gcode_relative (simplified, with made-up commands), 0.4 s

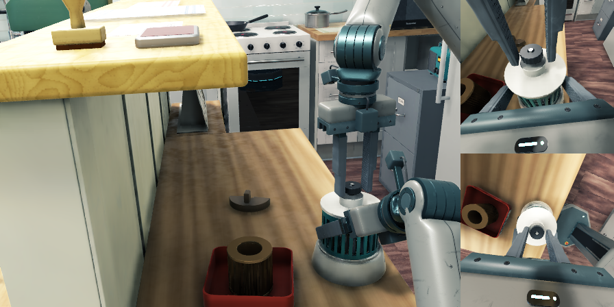R 486 -71 175, -1 0 -100, -97 -26 1, 44. L 490 -77 86, 25 -77 -58, -95 -31 0, 106. Camera 695 722 562, 2 -93 -36, -100 -1 -5

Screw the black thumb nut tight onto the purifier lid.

T1 G91 G1 X0.5 Y-1.1 Z0.2 A0.0 B-0.1 C47.7 S44.0
T2 G91 G1 X0.0 Y-0.9 Z0.0 A0.0 B0.0 C0.0 S101.0
